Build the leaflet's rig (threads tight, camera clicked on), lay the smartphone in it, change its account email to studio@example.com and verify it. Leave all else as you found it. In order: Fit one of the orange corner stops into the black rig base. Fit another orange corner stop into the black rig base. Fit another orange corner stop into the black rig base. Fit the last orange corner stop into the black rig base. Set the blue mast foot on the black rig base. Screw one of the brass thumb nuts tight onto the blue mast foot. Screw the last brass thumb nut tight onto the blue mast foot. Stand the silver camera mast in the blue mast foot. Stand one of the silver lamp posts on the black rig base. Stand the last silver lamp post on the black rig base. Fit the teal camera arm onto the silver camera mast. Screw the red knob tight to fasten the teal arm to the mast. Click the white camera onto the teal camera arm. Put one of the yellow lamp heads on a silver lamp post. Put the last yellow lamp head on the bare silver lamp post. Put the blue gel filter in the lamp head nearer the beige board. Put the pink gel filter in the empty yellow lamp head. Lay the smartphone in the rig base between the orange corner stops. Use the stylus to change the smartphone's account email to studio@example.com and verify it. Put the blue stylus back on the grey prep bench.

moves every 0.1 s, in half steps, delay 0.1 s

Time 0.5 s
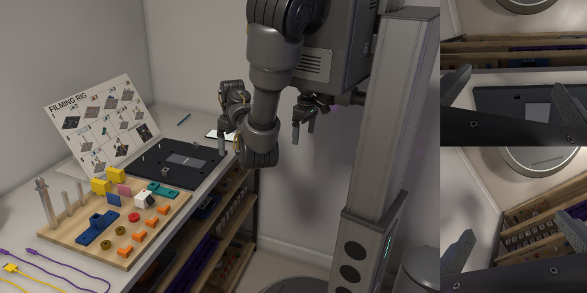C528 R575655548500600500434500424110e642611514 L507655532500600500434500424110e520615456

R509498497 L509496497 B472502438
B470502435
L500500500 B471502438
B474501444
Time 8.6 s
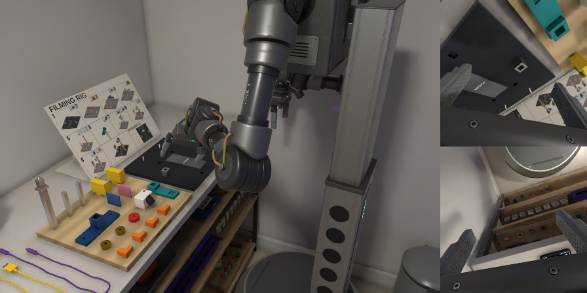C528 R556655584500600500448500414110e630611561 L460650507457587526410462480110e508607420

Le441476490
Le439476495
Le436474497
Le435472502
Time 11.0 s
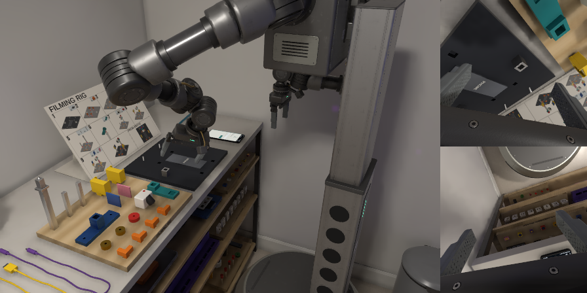C528 R556655584500600500448500414110e630611561 L460650508457587526410462479110e441562448

L488506453492514489460
L480504427486522483460
L474506409483526477460e515450394
L471508395481530477461e522448396
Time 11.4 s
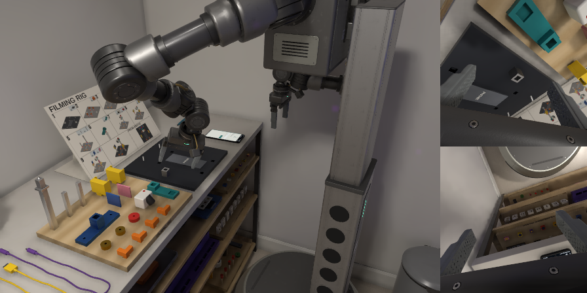C528 R556655585500600500448500414110e630611561 L458651499466591524406468490092e441555437

L470508385476532475500e519444416
L468506386475532477500e514448442
L467508385472534477500e515462449
L468506389472532480500e518482461
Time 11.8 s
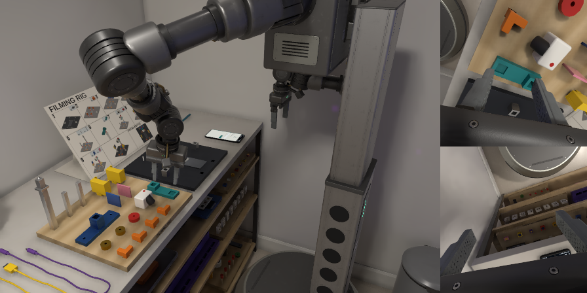C528 R556655584500600500448500415110e630611561 L451653475487598514402485516053e445544418

L471506395473528484500e510486476
L476516415478524488500
L481526437483518491500
L489536466490510496500
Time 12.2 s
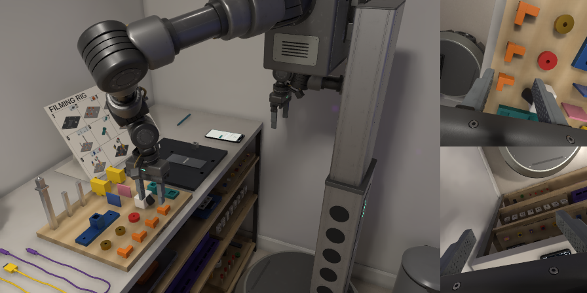C528 R556655584500600500448500414110e630611561 L445655453501600497407502538053e448541412

L496538487494504500500
L500526497
L500508500500500500500
L500500500
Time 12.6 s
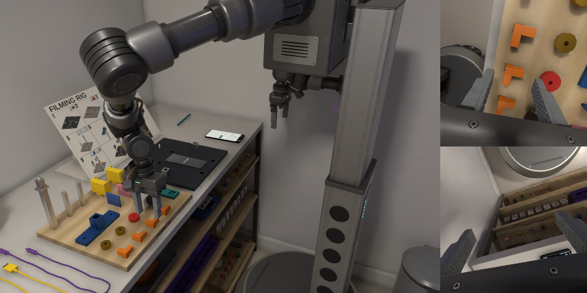C528 R556655584500600500448500414110e630611561 L444662449503600492410506542053e447544415

hold
L500502500
L500518500503500500500
L501536501506500500500
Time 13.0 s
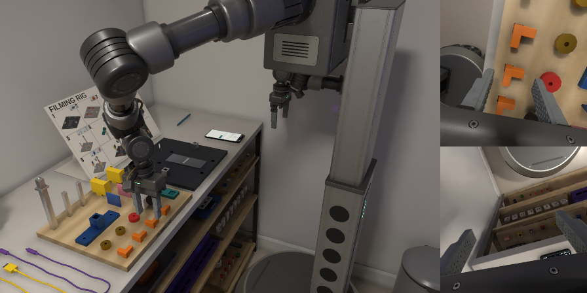C528 R556655584500600500448500414110e630611561 L444662448503600492410506542053e447544415

L500542500
L500536500
L501522501
hold
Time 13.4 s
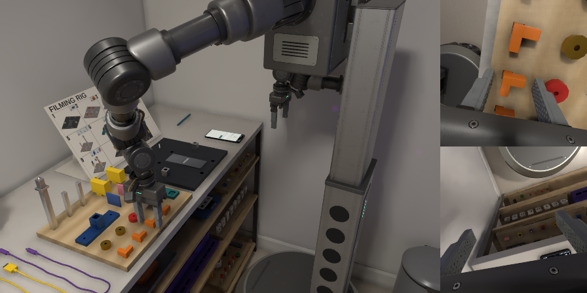C528 R556655584500600500448500414110e630611561 L444670448503600495410505542053e447549417

hold
L500500497500498500460
L500500497500498500460
L500498500500500500460
